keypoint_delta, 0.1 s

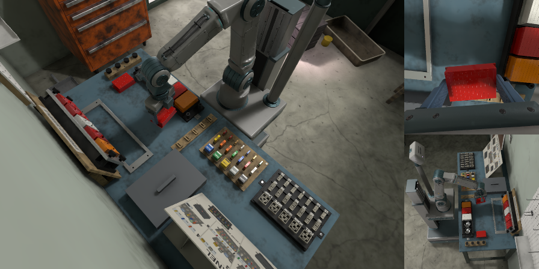R -116 755 492, 0 100 0, 55 0 84, 83. Base. Camera 873, 4 88 47, 100 -5 0

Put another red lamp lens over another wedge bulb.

R487495559505501513498500487 B500500500
